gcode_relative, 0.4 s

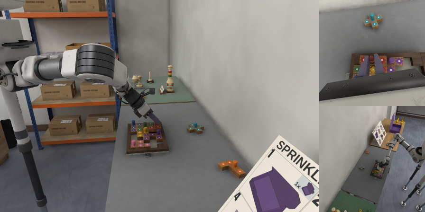R 728 119 70, 64 9 -77, 14 -99 1, 15. Base. Camera 593 -802 507, 15 92 -36, 99 -16 -1

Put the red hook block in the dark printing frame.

G91 G1 X-0.4 Y0.3 Z-8.4 A0.0 B0.0 C0.5 S0.0
